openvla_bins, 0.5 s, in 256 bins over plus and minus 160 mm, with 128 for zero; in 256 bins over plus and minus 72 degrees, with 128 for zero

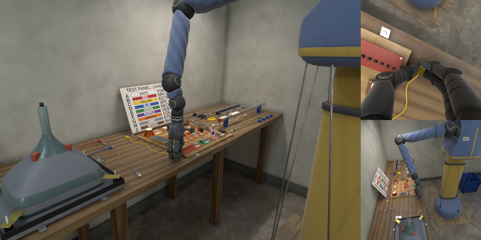R -16 174 1111, -1 96 29, -37 26 -89, 8, tips 0 -17 177, 15 9 177, -15 16 178. Base. Camera 1232, 0 -96 -29

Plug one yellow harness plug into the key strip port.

136 125 119 128 128 128 0 128 128 128 128 130 129 128 128 128 128 128 128
